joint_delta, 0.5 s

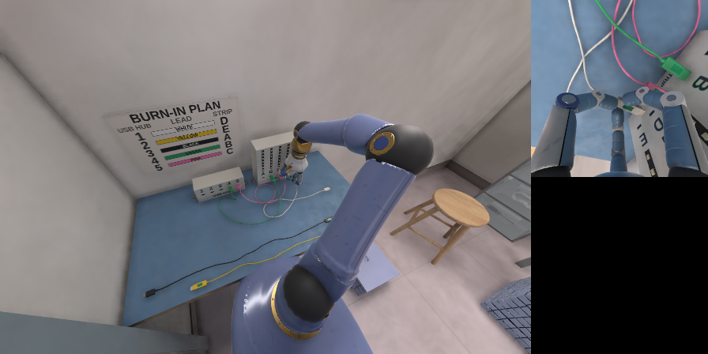R joints -109 -35 -121 105 -32 56 2, 469 -187 832, 6 4 -100, 100 -2 6, 11, tips 0 -11 131, 14 5 133, -14 5 133. Torso joints 394. Base. Camera 15 121 1419, 64 -25 -73, -37 -93 0

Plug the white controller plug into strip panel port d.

R481488491486488497510489t500502499i491498495m510499495
